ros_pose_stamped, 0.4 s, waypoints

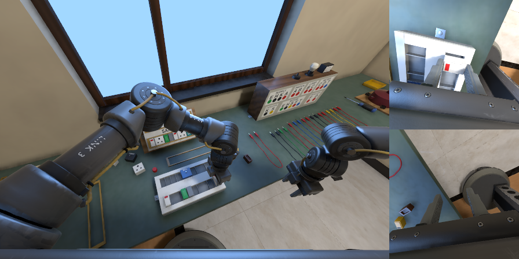R 342 -385 122, 0 0 -100, -99 -11 0, 50. L 396 -98 83, 0 -2 -100, -93 -37 1, 43. Base. Head 0 48. Camera 129 0 706, 67 0 -74, 0 -100 0
right_pose: {position: {x: 0.3417, y: -0.3855, z: 0.1217}, orientation: {x: 0.745, y: -0.667, z: 0.001, w: 0.000}}
right_gripper: {position: 0.0498}
left_pose: {position: {x: 0.3960, y: -0.0982, z: 0.0828}, orientation: {x: 0.827, y: -0.563, z: 0.007, w: 0.009}}
left_gripper: {position: 0.0428}
base: {forward: 0.0000, left: 0.0000, turn_left: 0.000}
head: {pan: 0.001, tilt: 0.837}

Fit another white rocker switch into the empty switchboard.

right_pose: {position: {x: 0.3416, y: -0.3859, z: 0.1212}, orientation: {x: 0.744, y: -0.668, z: 0.001, w: 0.001}}
left_pose: {position: {x: 0.3957, y: -0.0978, z: 0.0573}, orientation: {x: 0.827, y: -0.562, z: 0.010, w: 0.006}}
left_gripper: {position: 0.0331}
head: {pan: 0.000, tilt: 0.837}
